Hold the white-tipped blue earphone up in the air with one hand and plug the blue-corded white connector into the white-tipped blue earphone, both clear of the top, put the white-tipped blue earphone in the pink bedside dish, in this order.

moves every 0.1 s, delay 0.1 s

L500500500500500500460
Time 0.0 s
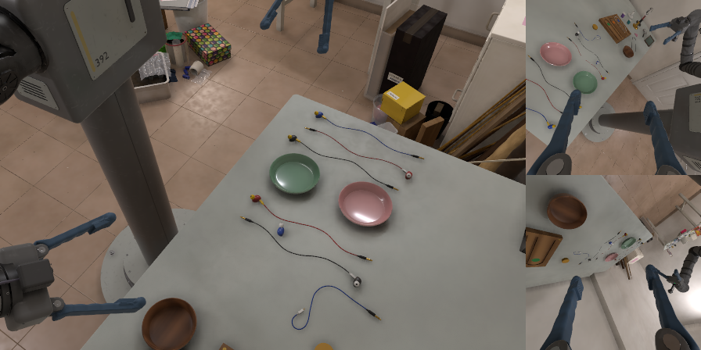C552 R443656327566554552459469586124e334661326 L511643449467568434410456500124e499645553

L500503495502499500460
L499508488504498500460
L497518475509495501460
L495528462514492501460
L494537450519489502460
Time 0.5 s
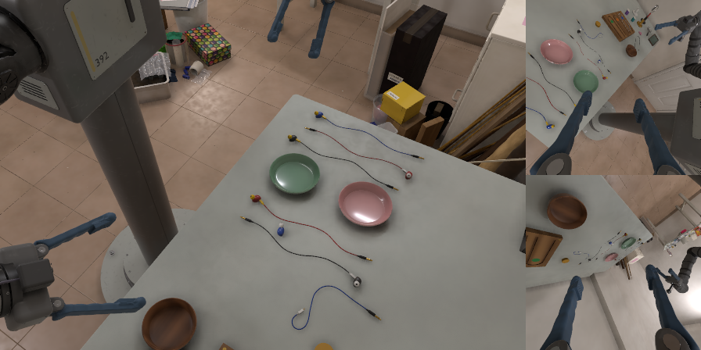C552 R443656327566554552459469586124e334661326 L510646444469571437410456495083e502646551

L493542442522487501462
L492546437523485500500e534506424
L492547435524483499500e531504417
L491548433523482498500
L492547433523482497500
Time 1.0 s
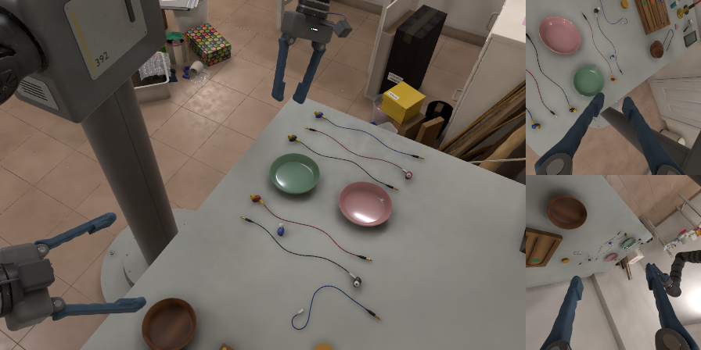C552 R443656327566554552459469586124e334661325 L508663421477587456415460466037e514648526

L492548433523482496500
L492548434522481495500
L491548434522481494500e504478409
L491548434521481493500e499470408
L493547438519482492500e492469413
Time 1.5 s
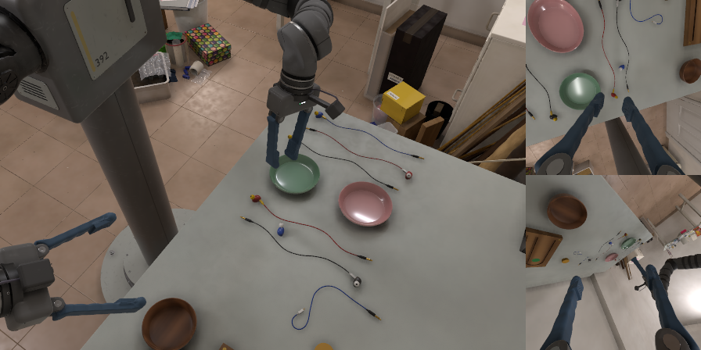C552 R443656327566554552459469586124e334661325 L504682395489597481426479436037e520645490

L494547446516484492500e485476421
L496546458512487493500e482489438
L497544471508491495500e483500458
L499538483504494497500e488505476
L499530492e493506489
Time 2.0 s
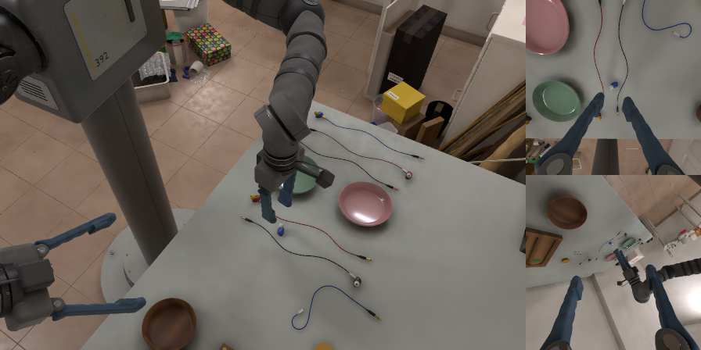C552 R443656327566554552459469586124e334661325 L503700377499600500438499422037e516637461

L500520497e497504497
L499511499
hold
L500502500
hold
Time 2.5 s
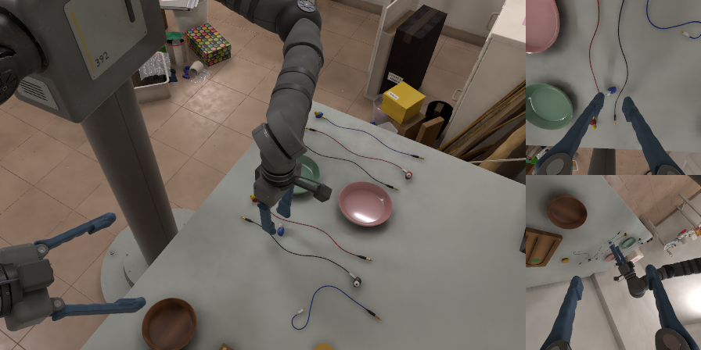C552 R443656327566554552459469586124e334661326 L502706376500600500439500420037e514638458

hold
L500501500
L501504500
L502508500500501500500
L503513500
L503517500
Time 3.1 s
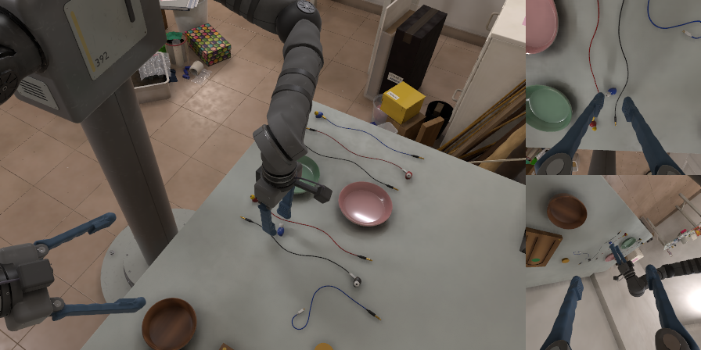C552 R443656327566554552459469586124e334661326 L503708376500600500439500421037e514639458

L502519500500501500500
L501519500
L500516500
L500512500500500500494
L501508501
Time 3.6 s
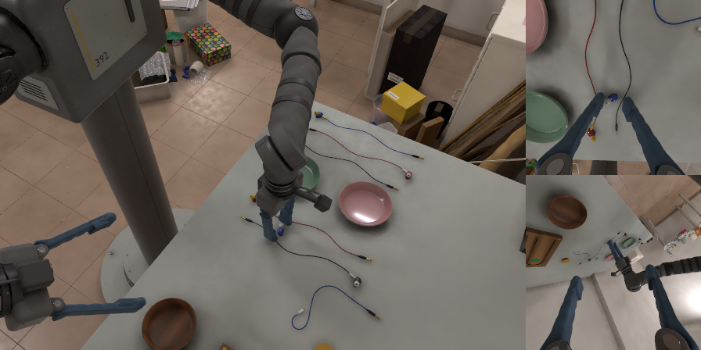C552 R443656327566554552459469586124e334661326 L503715376500600500438500421037e513643458

L502504502
L502502502
hold
hold
L500500500500500500469
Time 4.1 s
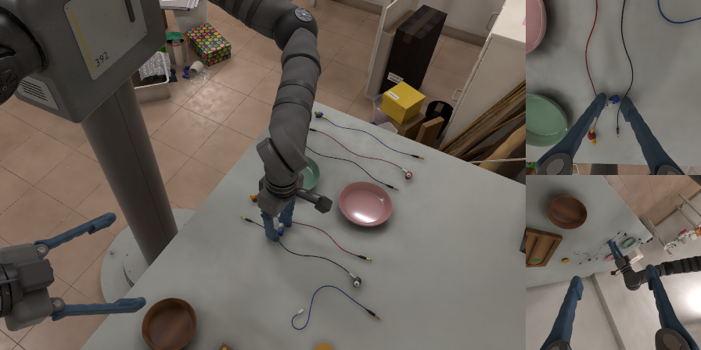C552 R443656327566554552459469586124e334661326 L504716376500600500438500421031e512644459

hold
L500500500
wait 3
R507505500499503502460 L500494500
R516511501498507505460 L500487500
R530520502496513510460 L501476500499502501500
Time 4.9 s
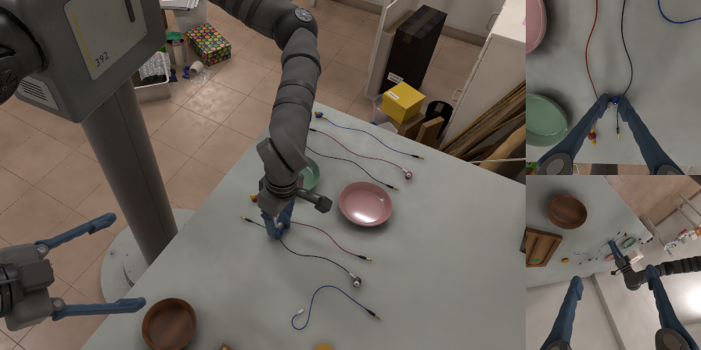C552 R443656327566554552459469586124e334661326 L504716376500600500438500421018e513643459

R541528502495519514500 L501467500499505502500
R552535503493525516500 L503463499497511503500
R558539503492529517500e535481468 L504464499495518504500
R558538503491530515500e545481466 L505469498493524505500
R555536502491529513500e555490470 L505474497491529506500
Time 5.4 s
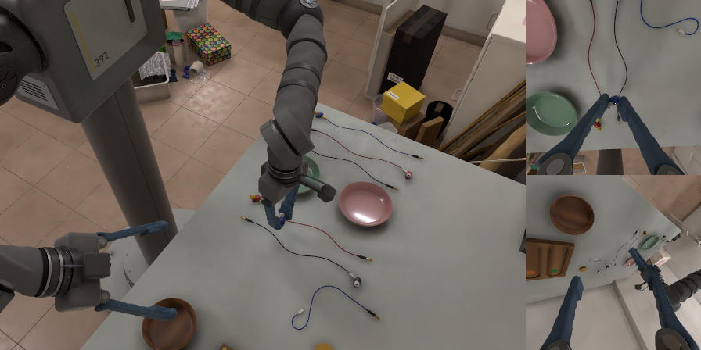C552 R459668328565570531487469594124e341656318 L505704376498600498431497428018e516637461

R554535501491529511460e568506479 L506477497489532506500
R555536501491531511460e582519488 L507478497487535505500
R555533503491530509460e585516492 L507480497487533504500
R547526504491525507460e574496488 L506483497488527503500
R537520503492520505460e558470481 L504487498490521502500
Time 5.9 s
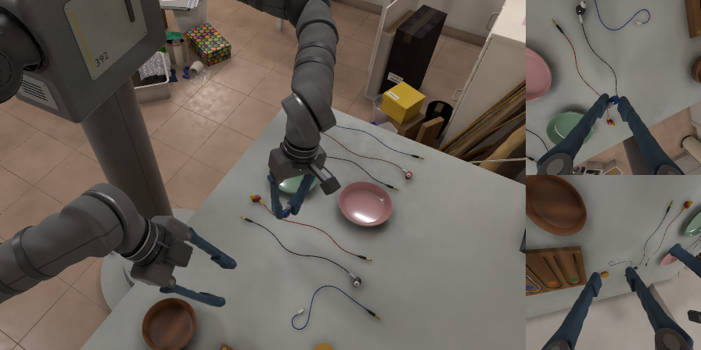C552 R480682329557582499529481594040e368658310 L507695375487598487408483464018e519633467

R529516502493516503500e549450477 L503489498492518501500
R525516500495515503500e546441478 L503490498493516501500
R524517499495514503500e549438483 L503490498492516501500
R525521498495515503500e556439490 L504488498490519501500
R526526498495516503500e562443498 L505486498488522501500
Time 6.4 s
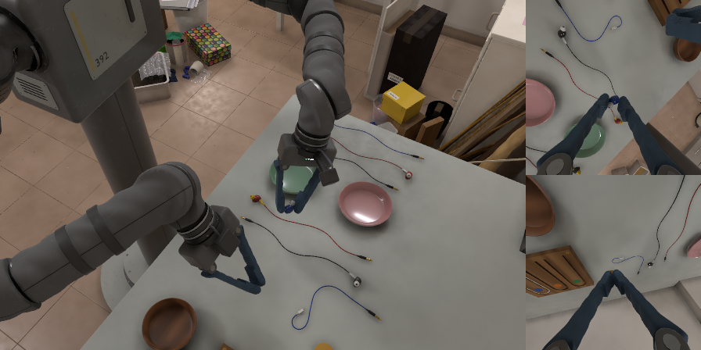C552 R494690331549584479552492585000e390642302 L508690374481596480403479492018e521632471

R524529497494515503500e562453506 L505484498486526500500
R519532497495513502500e554467510 L507481497483530499500
R514532498496509502500e542479511 L507478497481533499500
R507529498e527489509 L507477496478535498500
R504521499e515495505 L508476496477536497500
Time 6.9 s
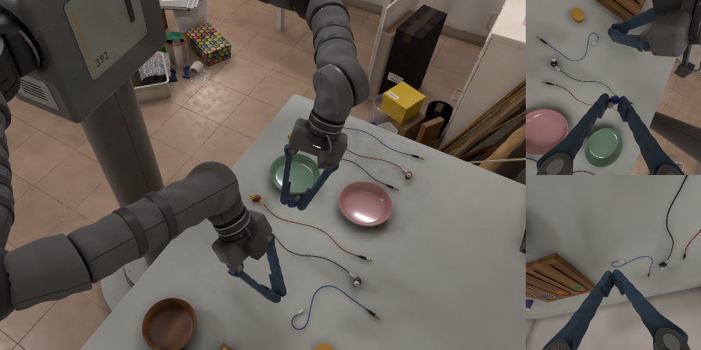C552 R502700331542584465566498575000e412625304 L510685373473592471405480525018e522632475

R501513500e507498503 L508476496475535495500
L508475496475534494500
L507477497475532494500
L506479497477528494500
L505484498481522495500
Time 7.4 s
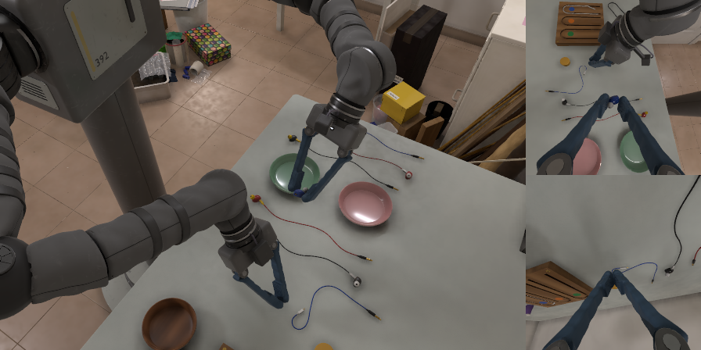C552 R504707330540584463568500573000e416624305 L513674372460582458431503572018e523632480

L504488499486516496500
hold
hold
hold
hold
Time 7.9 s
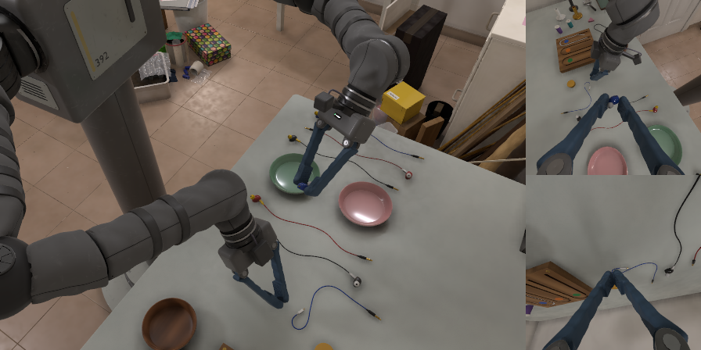C552 R503707330540584463568500573000e416624305 L515670371455576453448520583018e523632481

hold
R503501498500495500500
R506503496500490500500
R512506492500480501500
R517508489501473501500
R519510487501468500500
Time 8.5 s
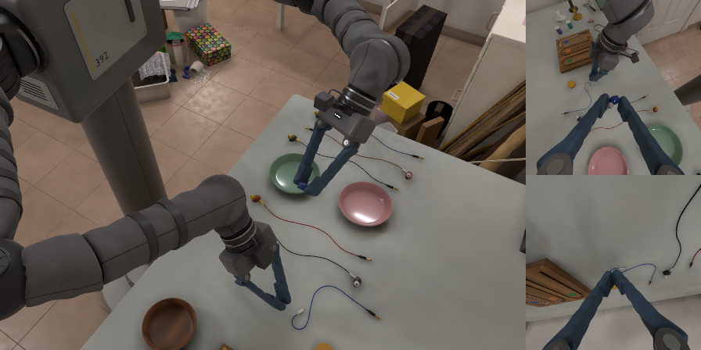C552 R505708330543584467561500579000e414624304 L515670371454576453449521583018e523632481

R520511487500467499500
R516512489500472498500
R513512492500478498500
R507512495
R504511498
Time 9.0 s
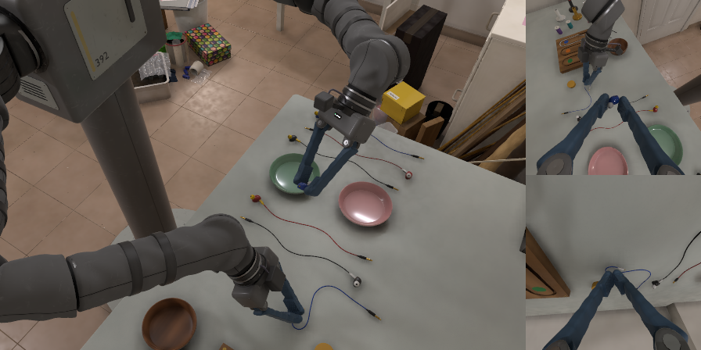C552 R512712325552584486526500596000e407626302 L515670371455576453449521583018e523632481

R501509500
R499507501e501500500
R494504504
R489502507
R481502512
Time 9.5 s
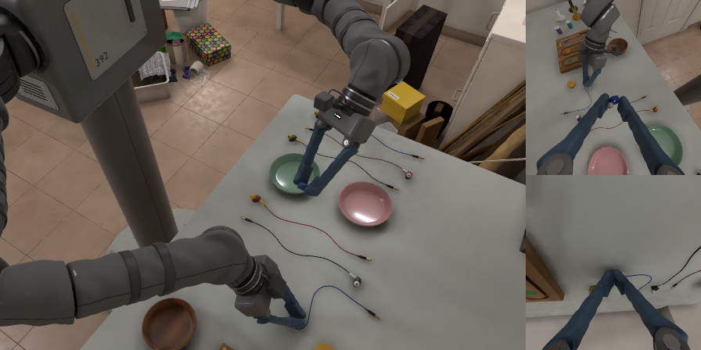C552 R513715325553584489521500598000e407627302 L515670371454576453449521583018e523632481

R474502516
R469502519500499500500
R466502521500498500500
R465502523500495501500
R465502524500491501500e477497495
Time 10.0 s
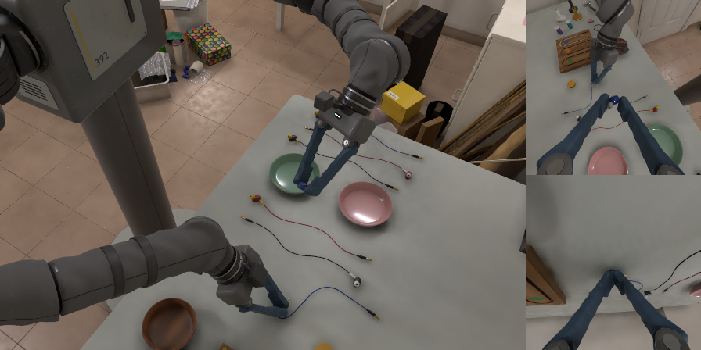C552 R503715331554583489520500598000e401627301 L515670371454576453449521583018e523632481

R465502524500485501500e474494495
R465502524500479501500e471491495
R465502524501474501500
R465502525501471501500
R465502525501470501500
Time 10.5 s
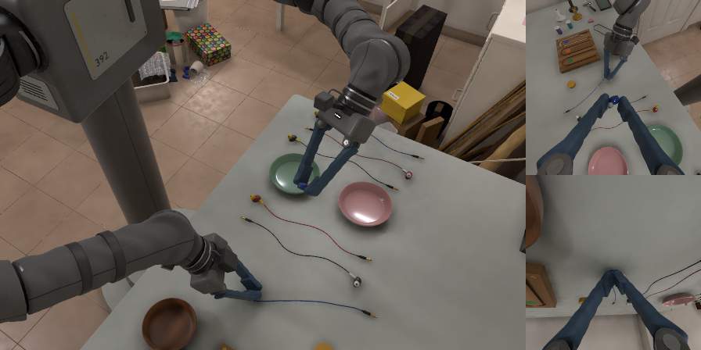C552 R490715340555584500499501600000e391625298 L515670371454576453449521583018e523632481

R465502526501469501500
R465502526500469501500e482484498
R464502526500469501500
R464502525499469503500e489487499
R463503525498468504500e490494500
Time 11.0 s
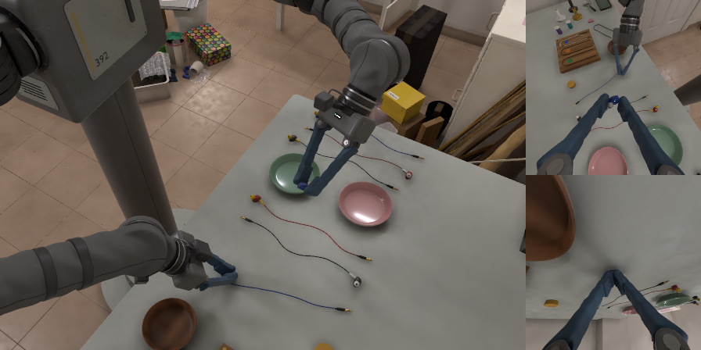C552 R477715349550584521460501591000e382620297 L515670371454576453449521583018e523632481

R463503525497468506500e494498500
R463503525496468506500
R464503525496470507500
R465503523496472506500
R468503521496477505500e502502500
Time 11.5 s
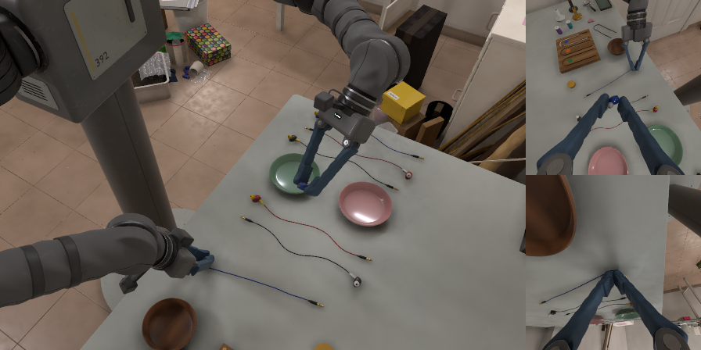C552 R464715358534588534426502567000e379618297 L515670371454576453449521583018e523632481

R472503517497483504500
R479502513
R485501509
R491498505
R494493502500499501526
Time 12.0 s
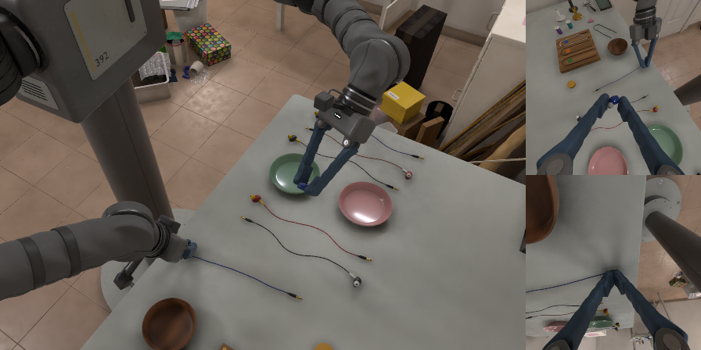C552 R454716364522590536413501550000e379618297 L515670371454576453449521583018e523632481

R495487497501503500500
R496482490502507499500
R493481483503512498500
R491482478504516497500
R491485477504516497500
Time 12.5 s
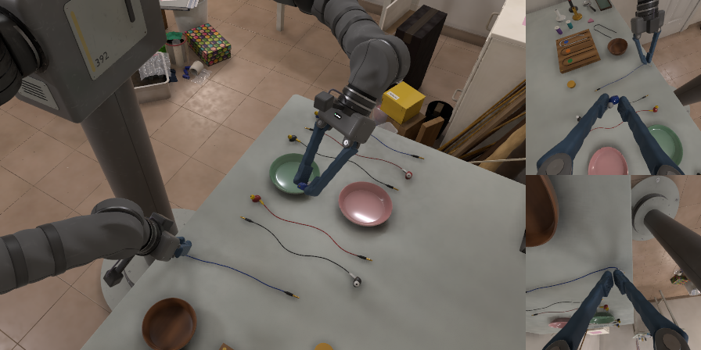C552 R452712363523590537415500553002e372617298 L515670371454576453449521583018e523632481

R492489480504514498500
R495493487
R498497493501505499500
hold
hold
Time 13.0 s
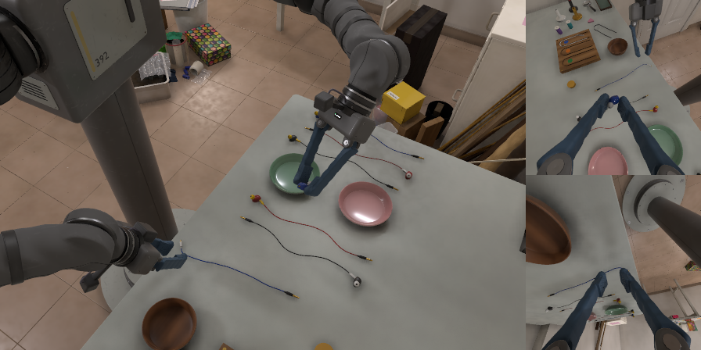C552 R449707355533587536426500567026e358617300 L515670371454576453449521583018e523632481

hold
hold
R503502503499497501500
R506504507499493502500
R512508513497488503500
R515511517496484503500
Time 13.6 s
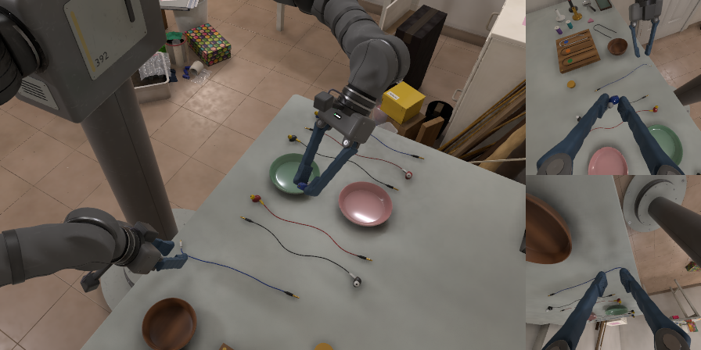C552 R450707356532588536425500566026e360617300 L515670371455576453449521583018e523632481

R516513518496483503500
R514514515497484503500e548499496
R510514510498489502500e536500498
R506514506
R503512503
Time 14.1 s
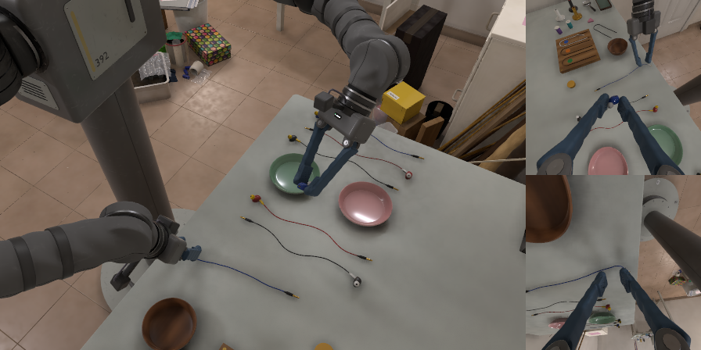C552 R455712362521590537413500550026e378617297 L515670371455576453449521583018e523632481

R500509501500499500500
R497505502
R493503504
R487502508
R480502512
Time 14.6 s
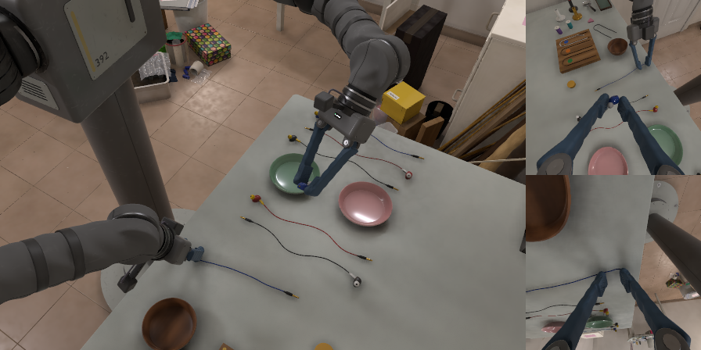C552 R456715363520591537412500548026e380618297 L515670371454576453449521583018e523632481

R476502515501500500500
R474502516
R475502514502500500500
R477501513502500499500
R479501511
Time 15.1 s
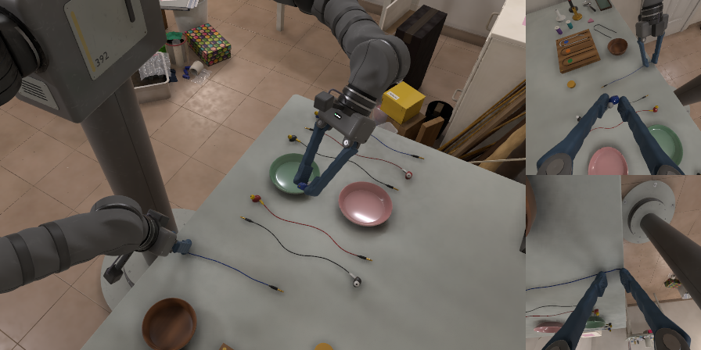C552 R448715368521590538412500548026e374619297 L515670371454576453449521583018e523632481

R482501510502500500500
R487500507502500500500
R491499505
R495495503501499500500
R497492501499497500491
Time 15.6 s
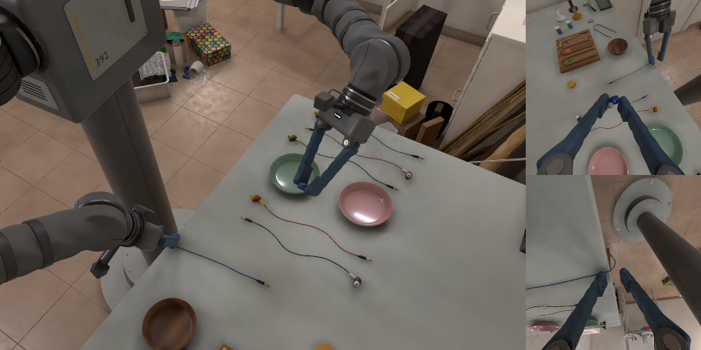C552 R442715371522589540412500548026e369620298 L515670371454576453449521583018e523632481

R500489499497490499500
R502489498494482499500
R504493497490469498500
R505497495487458498500
R506501494486449498500
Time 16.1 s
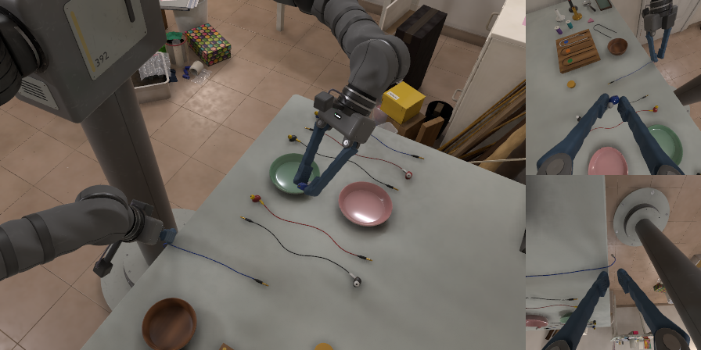C552 R441711371516591538405504532017e371618298 L515670371455576453449521583018e523632481

R506502493487444499500
R506503493490441500500
R506503492492440502500
R506503492494442503500
R506503493496446504500e556490513
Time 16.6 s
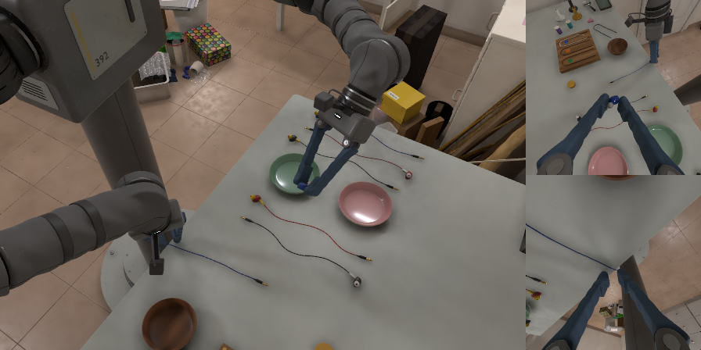C552 R443712368496596528406506467017e394613298 L515670371454576453449521583018e523632481

R505502494498455504500e543495512
R504502496500466504500
R502501497500479503500
R501500499500489501500
R501500499
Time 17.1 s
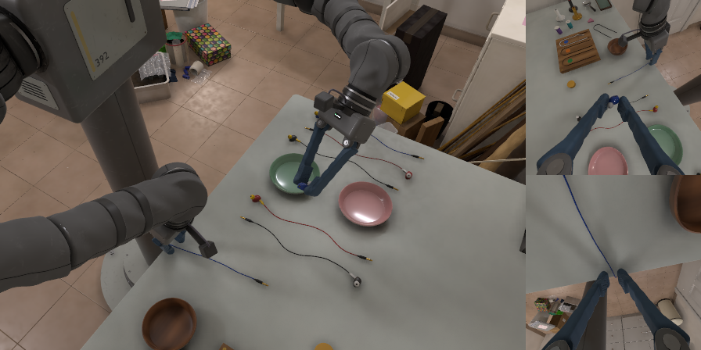C552 R445713366477596515445500416017e411610302 L515670371455576453449521583018e523632481

hold
hold
hold
hold
R495501500501500498500
R490502501503499495500
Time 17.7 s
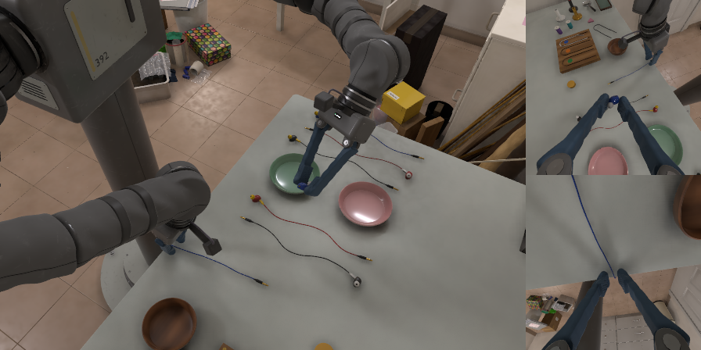C552 R446713366476596514449500414017e412609303 L515670371454576453449521583018e523632481

R480503502505499490500e456511487
R474504503507499486500e436518485
R472507505507498482500e424522486
R474512506507498479500e420525491
R483519508505498476500e427527497
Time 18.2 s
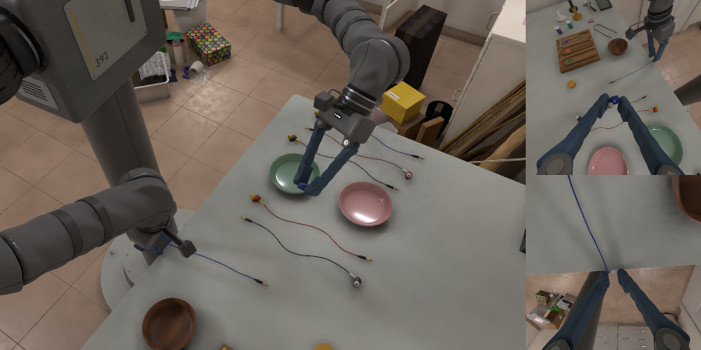C552 R437715367491597521452514414017e395614298 L515670371455576453449521583018e523632481

R493525509502499474500e440528501
R502528509500499474500e455529504
R508527508499499476500e467528506
R509521506498499480500
R509515505498499484500e481521505
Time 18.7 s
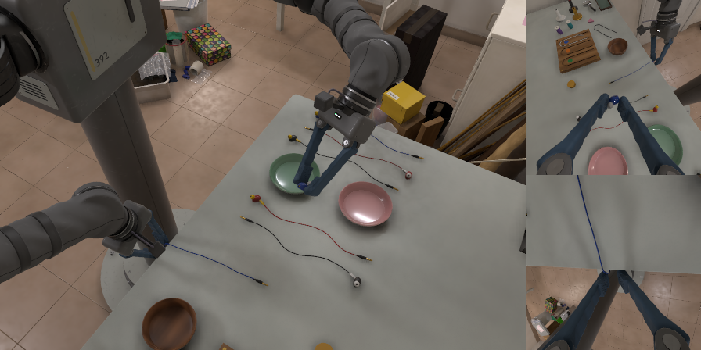C552 R436725370523595523461531413017e373625298 L515670371454576453449521583018e523632481

R509510503498499488500e478523507
R508506503499499491500e473528510
R507504502499500493500e470530512
R504502499e468528514
R502502496498501497500e471523513
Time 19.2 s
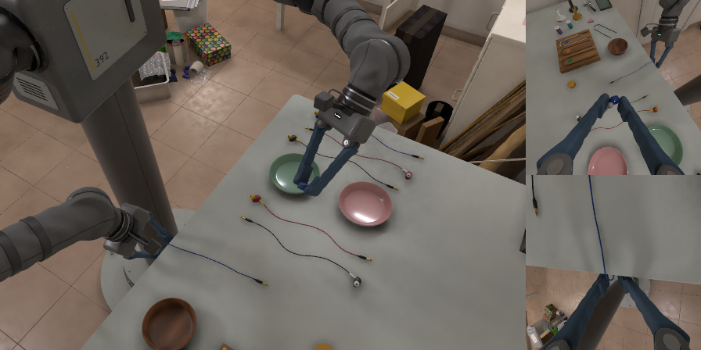C552 R439728371536591522467535412017e364635301 L515670371454576453449521583018e523632481

Re480514509
hold
hold
hold
hold
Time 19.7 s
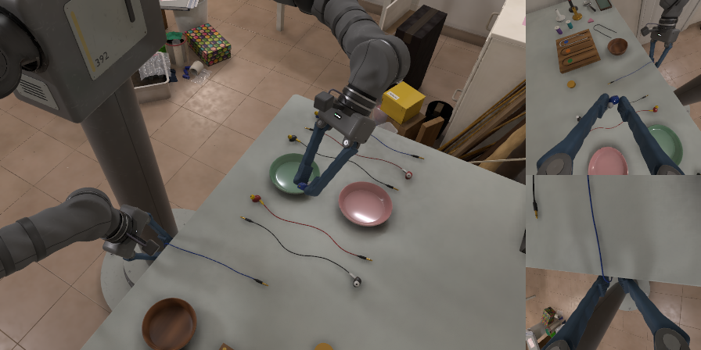C552 R440729370538590520467534412017e357640304 L515670371454576453449521583018e523632481

hold
R500498500
R500497500500500500483
R500497500
hold
hold
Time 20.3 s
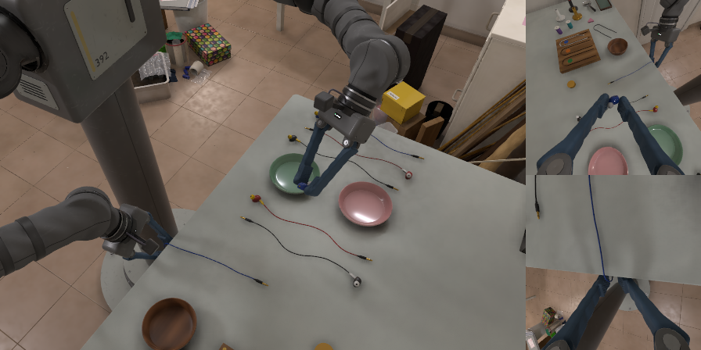C552 R440728370538590520467534412008e357640304 L515670371454576453449521583018e523632481

hold
hold
hold
hold
R498497501501500504500 L497499496
R495493502503500508500 L493499492
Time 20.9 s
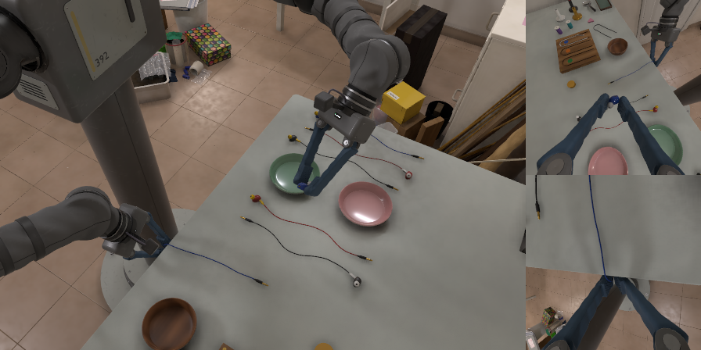C552 R440728370538590520467534412003e357640304 L515670371454576453449521583018e523632481

R494483503505500514500 L488500485499500500500
R493473504507500519500 L483500480
R496462503508500521500 L477500475
R500453501508500521500 L474500471498500500500
R511449497508500515500 L474500471
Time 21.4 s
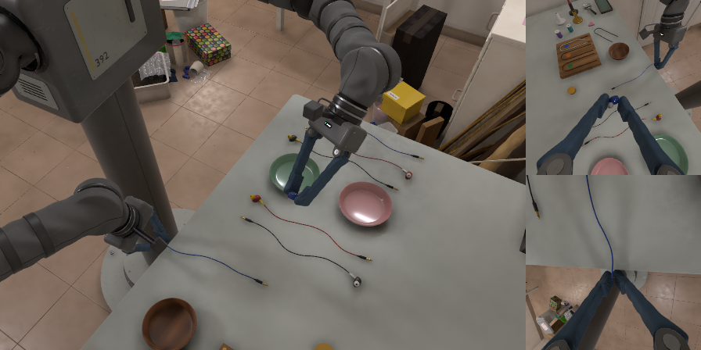C552 R438719371519594527459532415003e361638303 L509670364454575453449521583018e522633477

R522448493507500507500 L476500472e492507477
R536450487505501497500 L480500477
R547451483504502489500 L485499483
R554453480503503484500 L491499490
R557453479503504481500 L495499495499500500500
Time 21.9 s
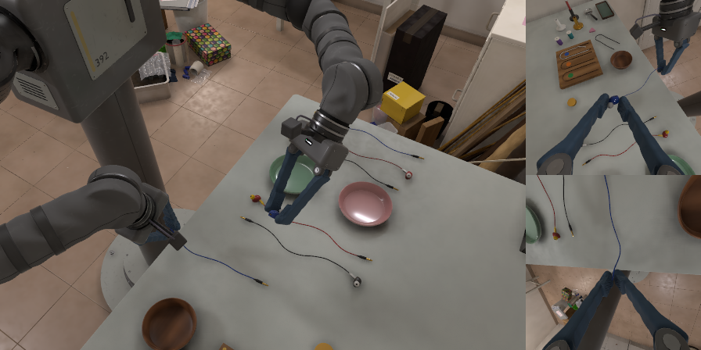C552 R449700367517593533457537418003e368634300 L501670355454575452449522583018e519634468

R557453478503504480500 L498500498
R555452477504505481500
R550449477505505483500
R545445476508504486500
R537440476510504489500
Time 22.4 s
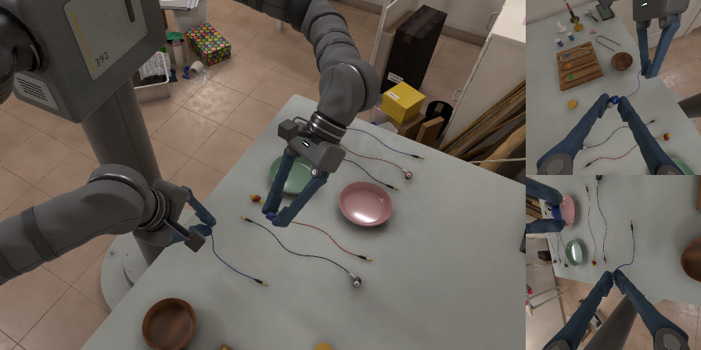C552 R470681358540584536463551422003e368630299 L500670354454574451449523583018e519635468

R532438476513504492500
R527439478514503495500
R525445481514502496500
R522459487511502497500
R519474494508501498500
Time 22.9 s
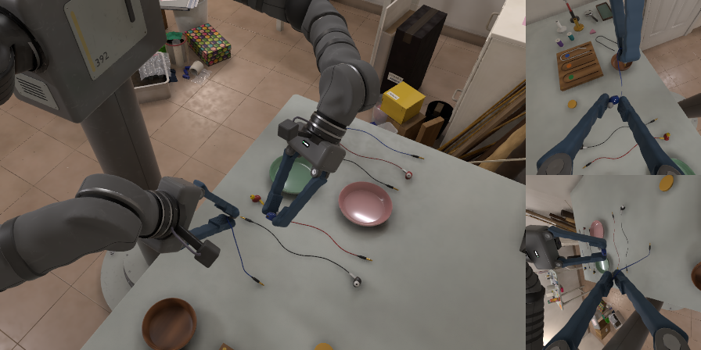C552 R481660350548574546465565432003e370627299 L500670354454575451449523583018e519635468

R514489499
R510498502
R506502502501501499500
hold
hold
